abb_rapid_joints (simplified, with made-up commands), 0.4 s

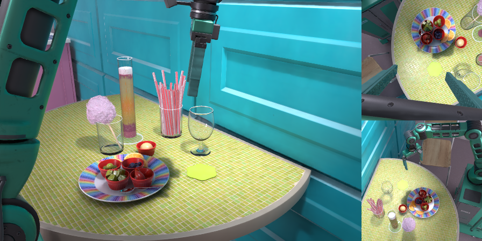R joints -11 18 3 87 -25 79 75, 778 129 324, -12 7 -99, 59 81 -1, 128. Camera 274 -518 549, 54 75 -37, 81 -59 0
MoveAbsJ [-11.2,18.1,3.0,87.4,-24.9,78.7,74.8], v10, fine, tool0;
g_MoveTo 128.0;

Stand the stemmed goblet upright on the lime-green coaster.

MoveAbsJ [-7.4,31.8,15.5,75.0,-16.9,75.9,93.3], v300, fine, tool0;
